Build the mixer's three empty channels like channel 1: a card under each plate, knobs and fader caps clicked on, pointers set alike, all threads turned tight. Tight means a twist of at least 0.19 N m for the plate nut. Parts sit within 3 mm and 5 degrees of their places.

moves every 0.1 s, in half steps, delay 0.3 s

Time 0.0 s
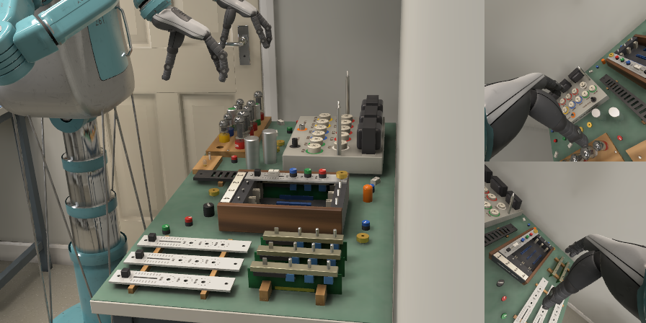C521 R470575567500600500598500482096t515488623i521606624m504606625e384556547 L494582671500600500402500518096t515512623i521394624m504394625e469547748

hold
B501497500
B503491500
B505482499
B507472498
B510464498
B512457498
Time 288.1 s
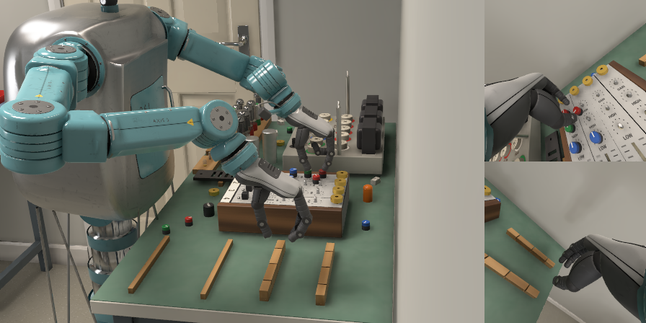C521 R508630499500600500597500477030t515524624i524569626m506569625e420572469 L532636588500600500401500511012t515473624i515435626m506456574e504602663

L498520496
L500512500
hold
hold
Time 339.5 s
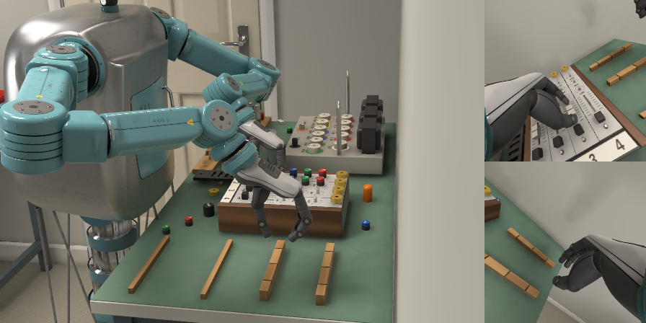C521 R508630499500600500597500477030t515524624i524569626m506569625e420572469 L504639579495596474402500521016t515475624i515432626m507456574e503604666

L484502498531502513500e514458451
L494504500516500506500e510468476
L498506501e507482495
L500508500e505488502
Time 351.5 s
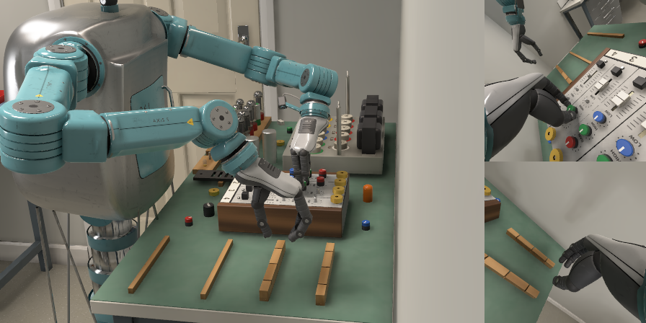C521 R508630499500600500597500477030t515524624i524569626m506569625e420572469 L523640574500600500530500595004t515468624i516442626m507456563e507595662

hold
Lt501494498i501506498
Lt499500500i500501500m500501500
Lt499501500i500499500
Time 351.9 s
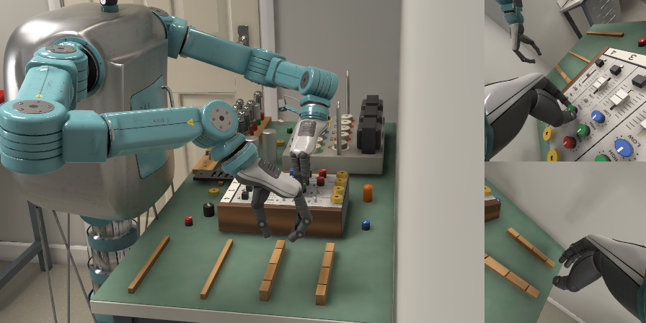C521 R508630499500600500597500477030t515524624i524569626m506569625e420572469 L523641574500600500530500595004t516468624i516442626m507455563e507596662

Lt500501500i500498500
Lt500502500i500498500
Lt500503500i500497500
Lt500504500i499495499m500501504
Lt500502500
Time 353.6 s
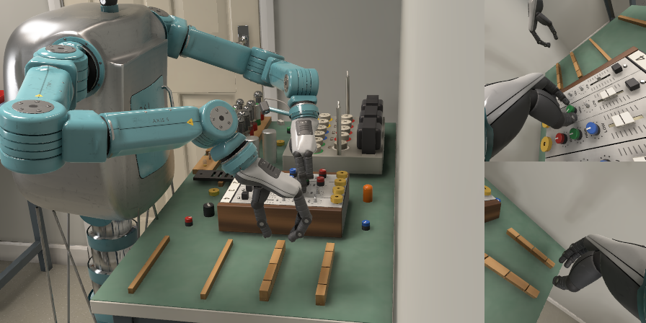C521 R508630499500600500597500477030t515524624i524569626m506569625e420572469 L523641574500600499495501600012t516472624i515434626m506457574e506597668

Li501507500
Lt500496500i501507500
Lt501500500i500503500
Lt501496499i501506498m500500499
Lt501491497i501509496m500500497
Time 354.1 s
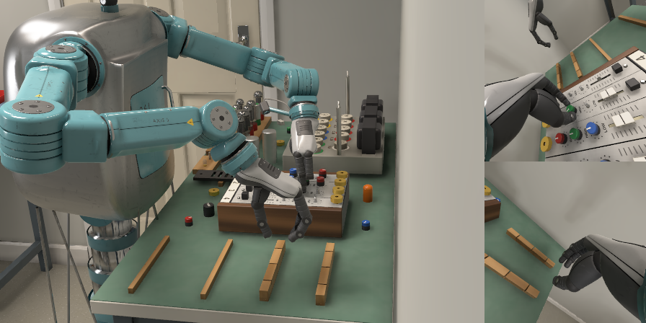C521 R508630499500600500597500477030t515524624i524569626m506569625e420572469 L523641574500600499495501600006t515469624i515439626m506456574e506597668

Lt501487496i502511495
Li502510496m500500497
Li502511497m500500497
Lm500500497
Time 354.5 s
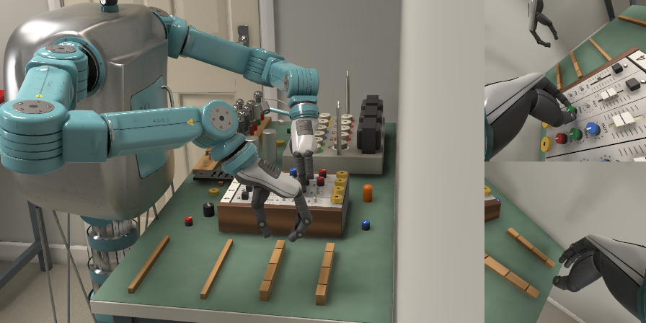C521 R508630499500600500597500477030t515524624i524569626m506569625e420572469 L523640574500600499495501600005t515469624i516441626m506456573e506597668

Lm500500497
hold
L500500500500506500500m500500497
L500502500502528499500
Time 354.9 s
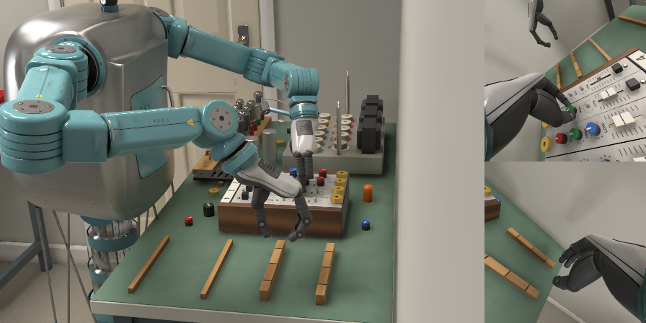C521 R508630499500600500597500477030t515524624i524569626m506569625e420572469 L523641574500600499496501600004t515467624i516441626m506456569e506597668

L500502500502554499500
L500502500500568500500m500500497
L500502500498566501500
L500502500500542500500
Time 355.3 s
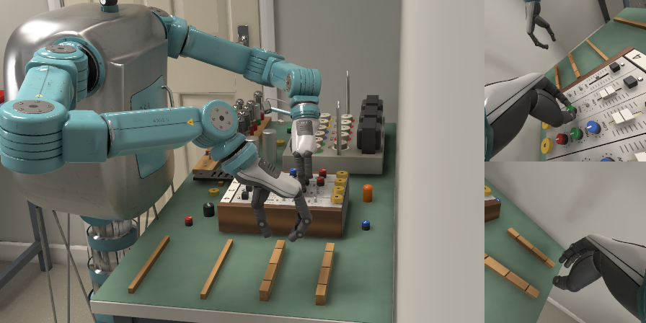C521 R508630499500600500597500477030t515524624i524569626m506569625e420572469 L523641574500600500504500600004t515467624i516441626m506456566e507596667

hold
hold
hold
Lt501494499i501506498
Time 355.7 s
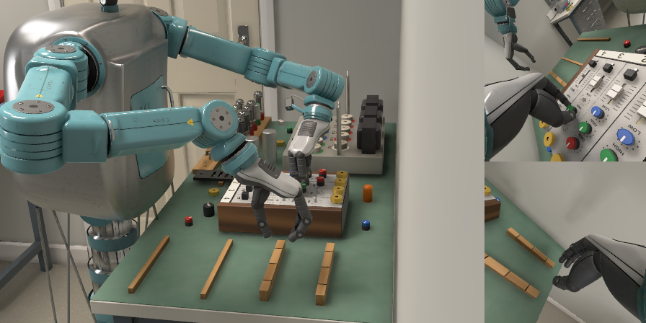C521 R508630499500600500597500477030t515524624i524569626m506569625e420572469 L523641574499600499545501589004t515467624i516441626m507456564e507595659

Lt501500500i500501500
L500502500t500501500i500499500
Lt500501500i500498500
Lt500502500i500498500
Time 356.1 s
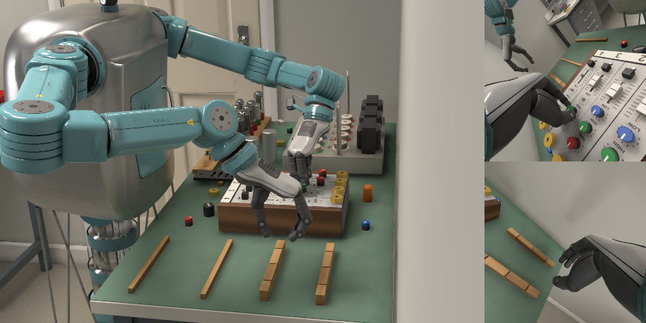C521 R508630499500600500597500477030t515524624i524569626m506569625e420572469 L523641574500600500546500589004t515468624i516441626m507456563e507595658

Lt500503500i500497500
Lt500504500i500496500
Lt500502500i499495500m500501503
Lt500499500i499497500m500501507
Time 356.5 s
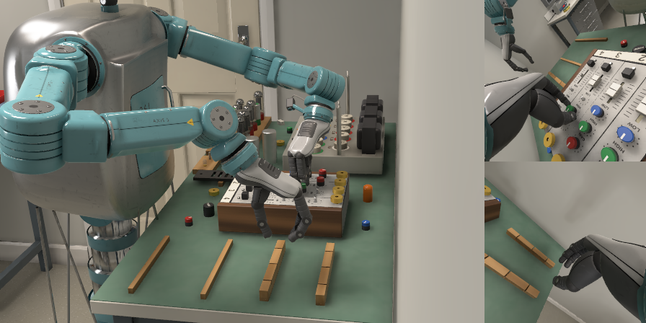C521 R508630499500600500597500477030t515524624i524569626m506569625e420572469 L523641574500600500545500589007t515470624i516439626m507456563e507595658

Lt500499500m500500508
hold
Lm500499504
hold
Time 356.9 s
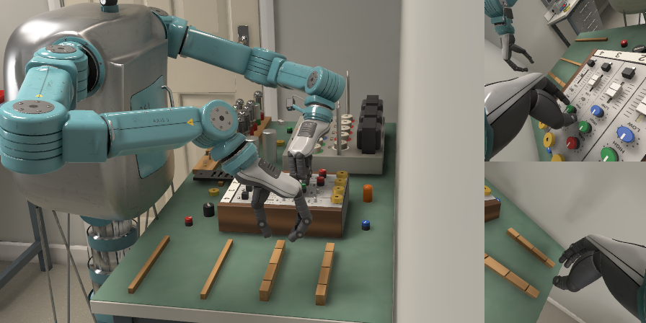C521 R508630499500600500597500477030t515524624i524569626m506569625e420572469 L523641574500600500545500589012t515473624i516434626m507457566e507595658

Lm500500502
hold
L500490500
L500470500
L502464504503500497500
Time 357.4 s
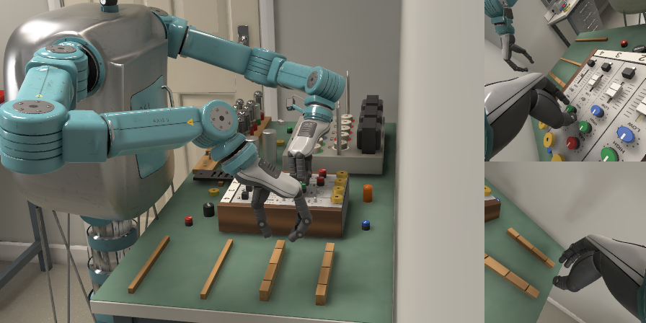C521 R508630499500600500597500477030t515524624i524569626m506569625e420572469 L523641574500600500545500589012t515472624i515434626m507456573e507595658

L506476508512500493500
L510488513520500490500
L510498513522500491500
L506502510517500493500
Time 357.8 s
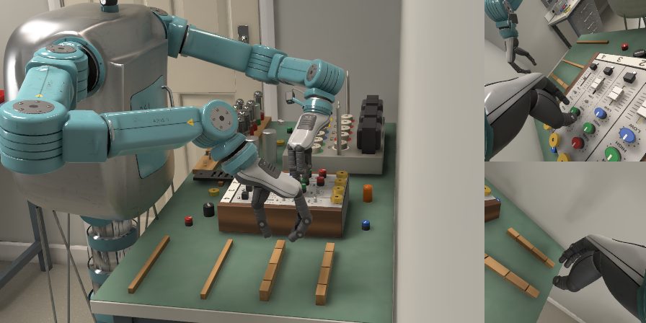C521 R508630499500600500597500477030t515524624i524569626m506569625e420572469 L523636574501600501546499589012t515472624i515434626m507457574e508593659

L504506505
L501508502
L500510500
L500510500
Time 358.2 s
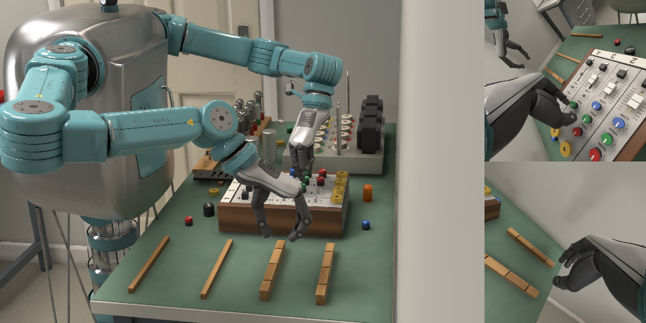C521 R508630499500600500597500477030t515524624i524569626m506569625e420572469 L525635577507599514545484588012t515472624i515434626m507457574e510588656

L500510500
L500510500i500500499
L500514500
L501518502502500499500
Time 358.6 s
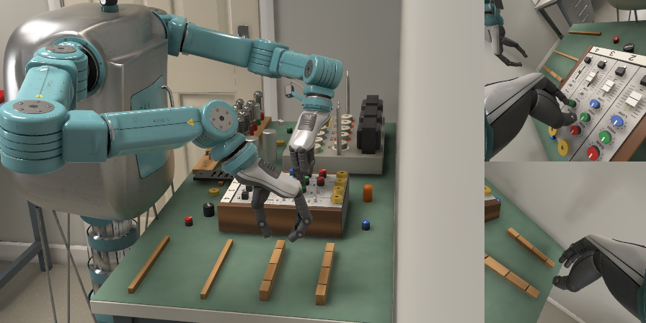C521 R508630499500600500597500477030t515524624i524569626m506569625e420572469 L525637578507599515545483588012t515472624i515434626m507457574e509589656

L502522504
L502526504i499495502
L502530506i499493502
L503532507i498491503
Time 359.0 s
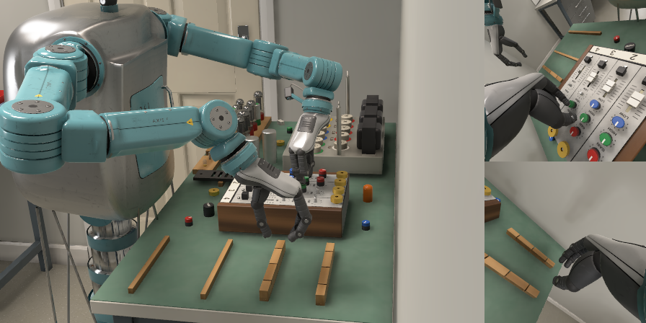C521 R508630499500600500597500477030t515524624i524569626m506569625e420572469 L525638577508599514545484588010t515472624i516438624m507456574e509590656

Li498490503
L504522509i498488504
L504508509i498486504
L504494509i498486504e506486504
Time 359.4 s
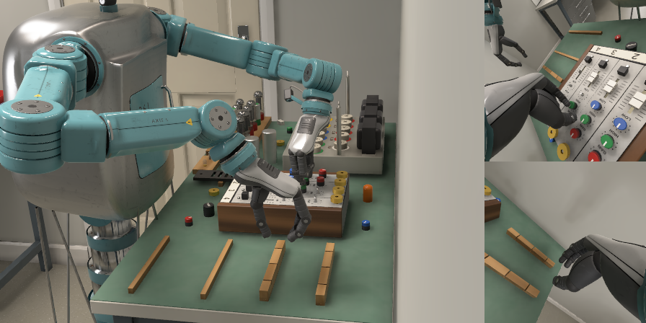C521 R507630499500600500597500477030t515524624i524569626m506569625e420572469 L525638576508599513545485588008t515472624i516441623m507456574e509590655

L502484506i498487503
L500476500
L499474498i500502499
L500484500i501507498
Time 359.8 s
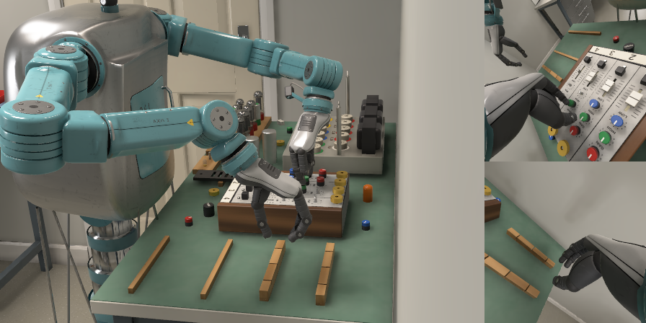C521 R508631499500600500597501477030t515524624i524569626m506569625e420572469 L525637578507599515545483588013t515472624i515430627m507456574e509589656

L501494502i501507498
Li501504499
hold
Li500501500
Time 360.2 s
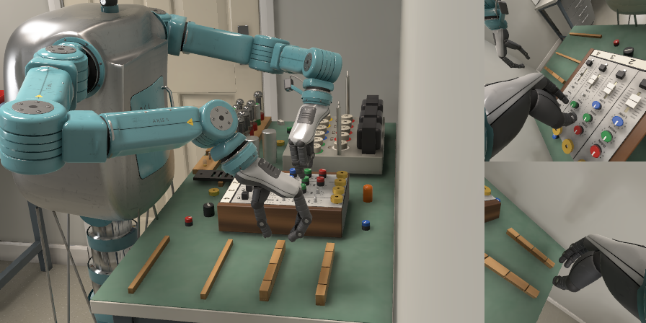C521 R508630499500600500597500477030t515524624i524569626m506569625e420572469 L525633578508599515545483588013t515472624i515431626m507456574e510586656

Ri500501500m500499500
Rt500492502i499510502m499492496
Rt500479502i496524502m499479478
Rt500469499i494531498m499478463
Rt500472497i496525496m498487460
Rm500494472
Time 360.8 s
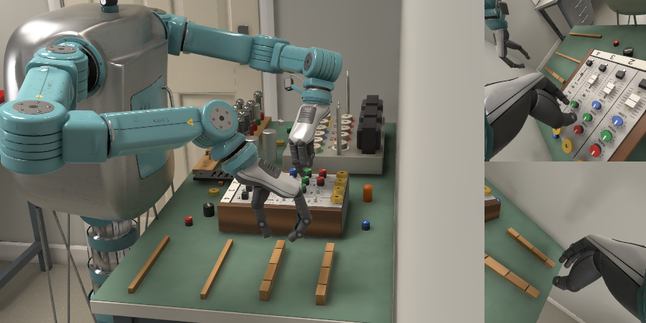C521 R508630499500600500597500477032t515523625i523572626m506567624e420572469 L525633578508599515545483588012t515472624i515434625m507456574e510586656

Ri498508497m501498490
Ri497503499m501499494
Ri497501499
hold
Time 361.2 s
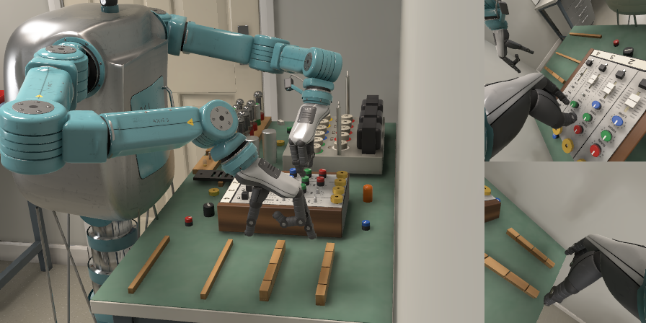C521 R508630499500600500597500477069t515490624i519603625m505545580e420572469 L525633578508599515545483588012t515472624i515434625m507456574e510586656

R506500508500504500500t501505501i499493501 L498500510498496501500
R519498525500510500500t501510501i500487501 L495500530498488501500
R535498548500518500500t501513501i500483501 L493498557498478501500
R549498566500524500500t500513500i500486500 L493498581496468502500
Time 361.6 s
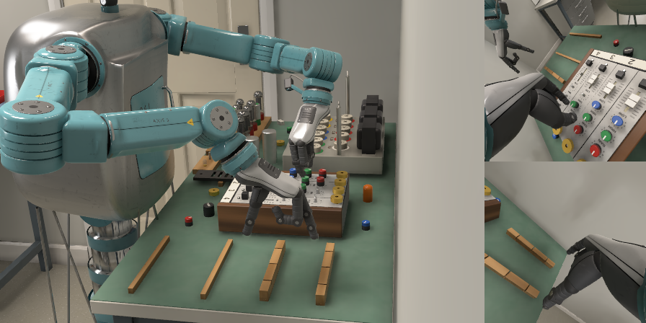C521 R508630499500600500597500477071t515488623i516605624m506544574e420572469 L525633578508599515545483588012t515472624i515434625m507456574e510586656

R559498579500530500500t500512500i500486500 L491498597494462502500
R564496586498532501500t500512500i500487500 L490498606493458503500
R567496587498534501500t500513500i500487500e620508569 L496498610494458502500e457496626
R567496587499534498500t500511500i500489500e614504580 L501498610494458502500e448488619
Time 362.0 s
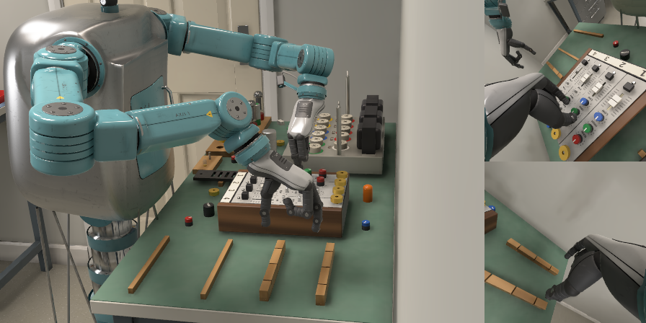C521 R515630508500600501594501466049t516502624i515588625m506544574e432575472 L524632589505599514531485594012t515472624i515434625m507456574e509588670

R565496588499534498500t500510500i500496500e603506591 L507498610494458500500e440484610
R566496590500534500500t500509500i500496500e595506603 L513498609494456500500
R566496590500532500500t500501500i500497500e586504612 L521498608496456500500
R567496589499532498500t500509498i501486497m500500498e573504619 L533500605496458500500
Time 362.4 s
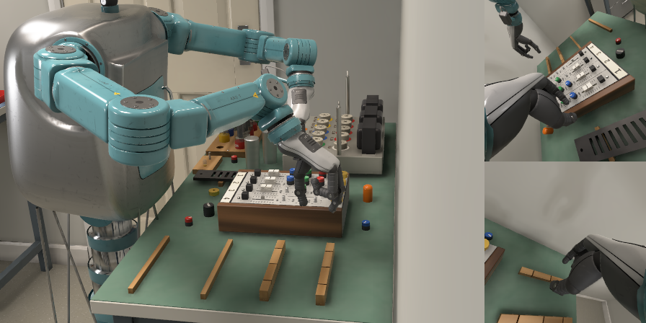C521 R529629526499600500583501444027t516516624i515572625m506544574e458577486 L523632612500599510500490599012t515472624i515434625m507456574e501588697

R564502586499532498500t500503500i500499500m500500501e562504628 L545498598495458498500
R563512584500530500500t500510498i500494498m500500499e550504635 L555498594495458498500
R551538570500522500500t500499501i499506502m500500501e530514620 L556498587495460498500
R532572545i499504501 L553500575497464497500
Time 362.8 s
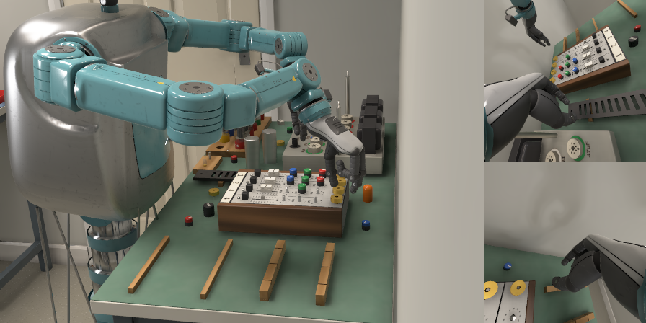C521 R543629545499600501566501425016t515523624i516566625m506544574e477578509 L528632634498600505469494595012t515472624i515434625m507456574e486583717

R516588522 L543498560497470497500
R508584508 L533498547497476499500
R503568503 L522498532499484498500
R501552502 L511500515
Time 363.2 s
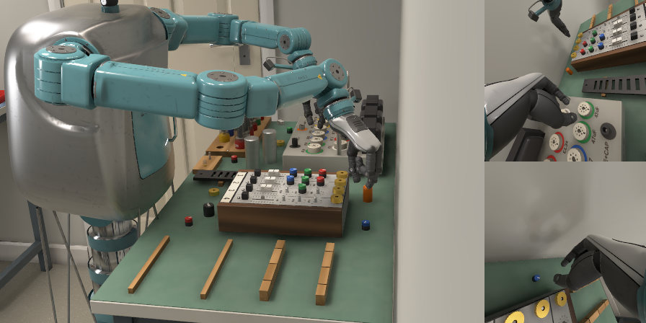C521 R554636559499600501553501415013t515527624i515566625m506544574e484581534 L539631653499600501442499582012t515472624i515434625m507456574e478579724

R501532497499500498500
R499514498
R500502500
hold
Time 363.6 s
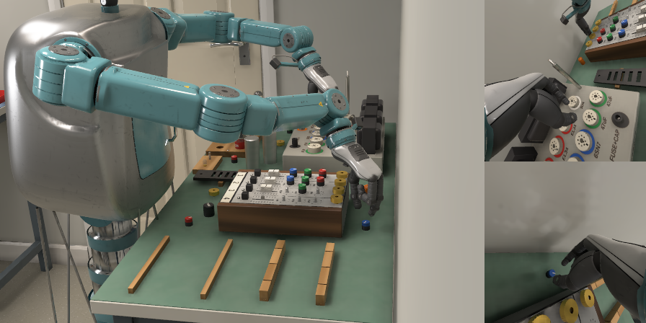C521 R555651560499600501553501415015t515526625i515568625m506544574e483589540 L544631660500600500433500574012t515472624i515434625m507456574e475578726

hold
R503510501
R503520503500498500500
R503524503
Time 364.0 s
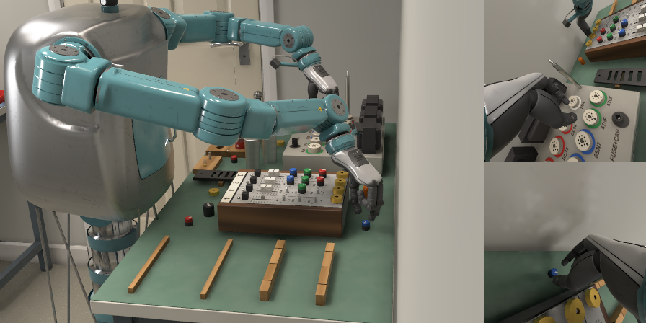C521 R555653560500600500553500415015t515526625i515568625m506544574e483590540 L544631660500600500433500574012t515472624i515434625m507456574e475578726

R503522501
R501512502
hold
hold
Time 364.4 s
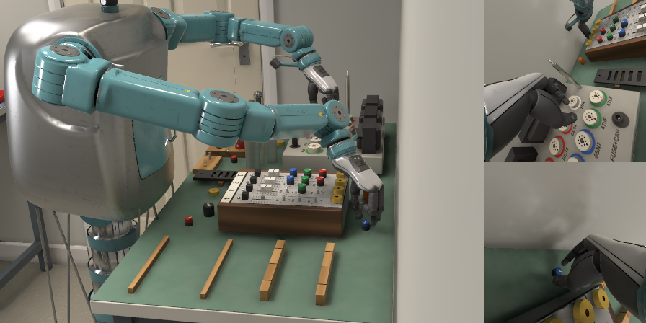C521 R555657561500600500554500416015t515526625i515568625m506544574e482592542 L544631660500600500433500574012t515472624i515434625m507456574e475578726

hold
Rt500506500i500495500
hold
Rt500506500i500495500
Rt499505500i500495500
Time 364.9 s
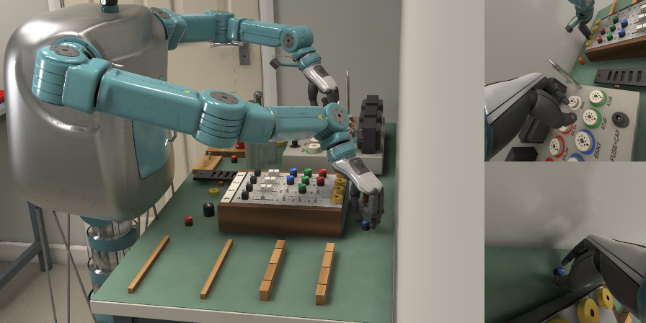C521 R555658561500600500554500416015t515526625i515568625m506544574e482592543 L544631660500600500433500574012t515472624i515434625m507456574e475578726

Rt500505500i501495500
Rt500503500i501497500
R500502500t501504498i501496498
Rt501509497i501492497m500500497
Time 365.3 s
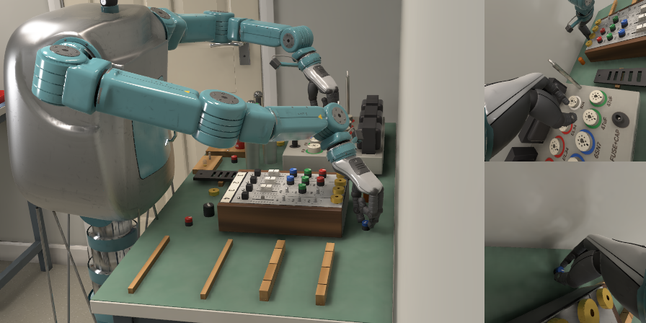C521 R555658561500600500554500416005t515533625i515562626m506544574e482592543 L544631660500600500433500574012t515472624i515434625m507456574e475578726

Rt501512496i501489496
Rm500500497
Rm500500497
Ri502489497m500500497
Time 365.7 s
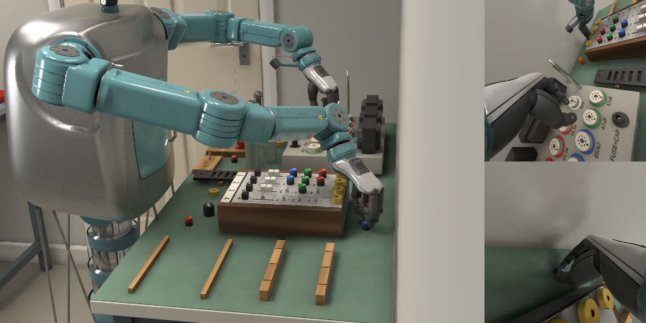C521 R555658561500600500554500416003t515534624i516561625m506544573e482592543 L544631660500600500433500574012t515472624i515434625m507456574e475578726

Rm500500497
hold
Rm500500497
R500488500
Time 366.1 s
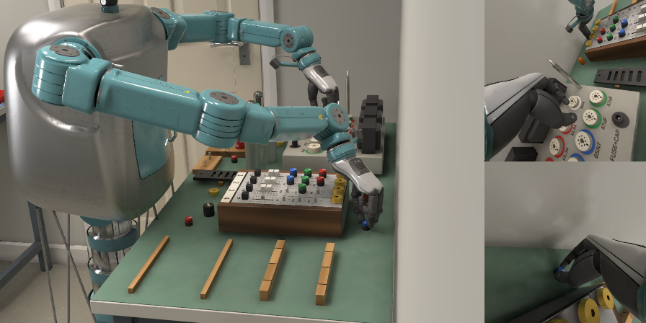C521 R555658561500600500554500416003t515534624i516560625m506544569e482592543 L544631660500600500433500574012t515472624i515434625m507456574e475578726

R500468500
R494442502m500500497e507468471
R483418505e510456461
R472414510500494500500
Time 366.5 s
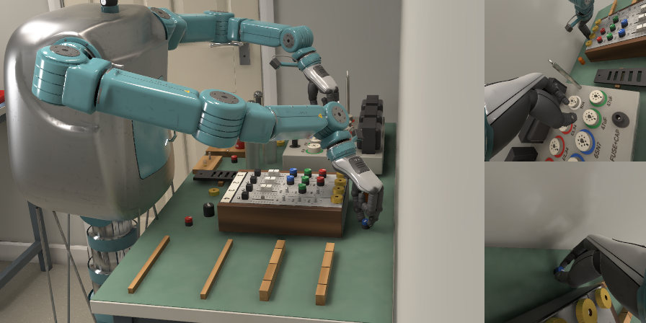C521 R555656561500600500554500416003t515534624i516560625m506544566e482592543 L544631660500600500433500574012t515472624i515434625m507456574e475578726

R459426515500482500500
R454446515500466500500
R460466512501448502500
R466478512501434502500e483482427
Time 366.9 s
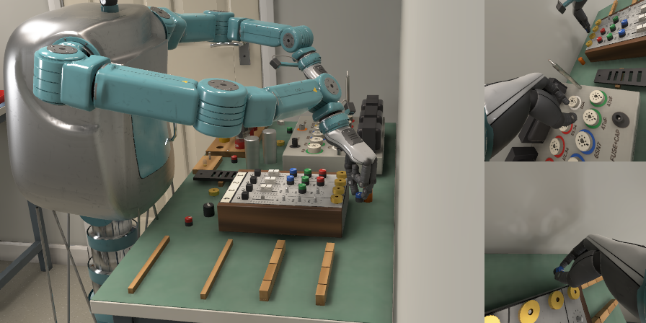C521 R551640563501600500557500418003t515534624i516560625m506544564e483584535 L544631660500600500433500574012t515472624i515434625m507456574e475578726

R467486514501430502500e479482429
R466488512501430502500e477486434
R466490512501430502500t502511496m500501499e474490437
R464492513500432500500e472492442
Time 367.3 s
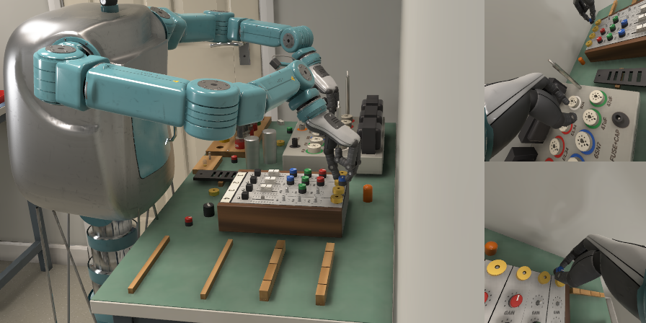C521 R543633566501600500585500447003t515534624i516560625m506544563e481581520 L544631660500600500433500574012t515472624i515434625m507456574e475578726

R464494513500432500500e469494446
R464496513501430502500e472492453
R464496513501430502500e474490459
R466496512503432501500e476490464
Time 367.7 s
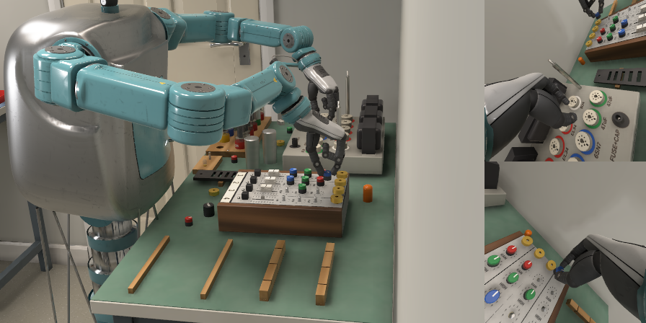C521 R535631568500600500600500495003t516534624i516560625m506545563e475578506 L544631660500600500433500574012t515472624i515434625m507456574e475578726

R466498512503432501500
R464502513500430500500
R466502512500432500500
R464506513500444500500
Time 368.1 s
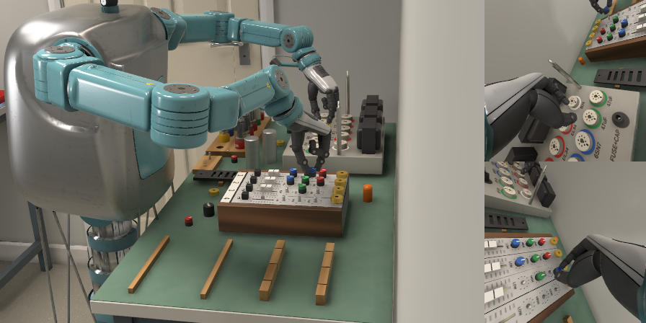C521 R527630571500600501589500545004t516534624i516560625m506545563e469576498 L544631660500600500433500574012t515472624i515434625m507456574e475578726

R460514512500462500500
R462524514500478500500
R476532510
R489528505
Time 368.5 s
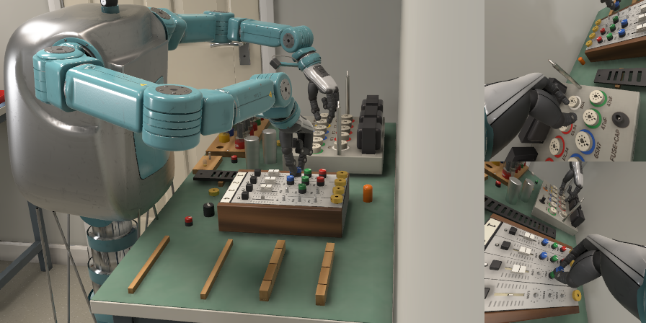C521 R520631574500600500561500579004t516534624i516560625m506545563e467576494 L544631660500600500433500574012t515472624i515434625m507456574e475578726

R496514502
hold
hold
R500504500
